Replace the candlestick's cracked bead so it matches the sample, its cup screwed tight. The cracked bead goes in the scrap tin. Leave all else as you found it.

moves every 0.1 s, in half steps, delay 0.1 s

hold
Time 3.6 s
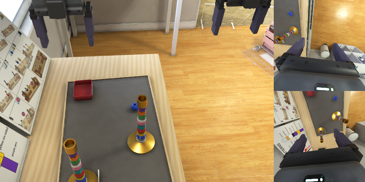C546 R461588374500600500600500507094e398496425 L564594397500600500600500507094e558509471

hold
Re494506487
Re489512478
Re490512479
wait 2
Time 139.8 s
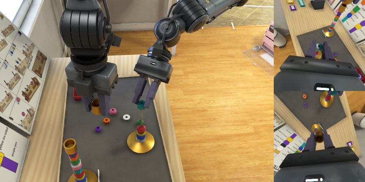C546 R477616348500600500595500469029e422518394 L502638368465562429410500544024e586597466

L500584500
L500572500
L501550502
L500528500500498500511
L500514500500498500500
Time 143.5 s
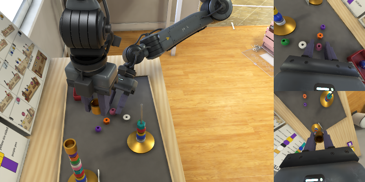C546 R477616348500600500595500469029e422518394 L478679399465562429410500544035e574620477

hold
L500500500500500500482
hold
hold
hold
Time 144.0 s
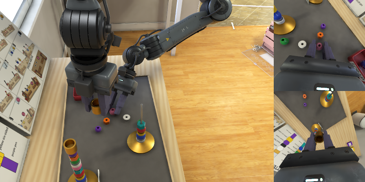C546 R477616348500600500595500469029e422518394 L478679399465562429410500544025e574620477

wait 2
L500488500
L502474499
L503454497
L505434496
L517422486
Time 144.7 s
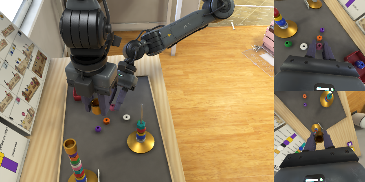C546 R477616348500600500595500469029e422518394 L478669398465562429410500544025e577618476

L531420474
L543424464
L551430458
L555434457
L555434457
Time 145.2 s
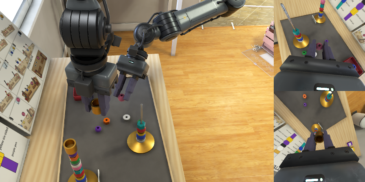C546 R477616348500600500595500469029e422518394 L490649389465561429410500544025e585608474

L555432457
L554434455
L548440460
L543448467
L530464477
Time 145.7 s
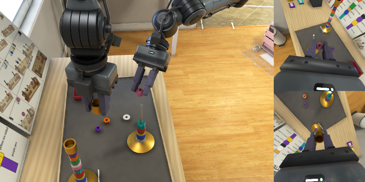C546 R477616348500600500595500469029e422518394 L504632378465562429410500544025e590597471

L518478485
L506490492
hold
hold
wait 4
L496500493
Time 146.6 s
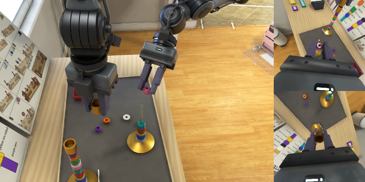C546 R477616348500600500595500469029e422518394 L506629376465562429410500544025e591595471

L493502485
L488504473
L486504467
L487502472
L490504482
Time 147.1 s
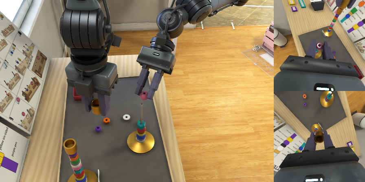C546 R477616348500600500595500469029e422518394 L503630370465562429410500544025e587595466

L495510491
L499516498
L500524500
L500534500
L500554500
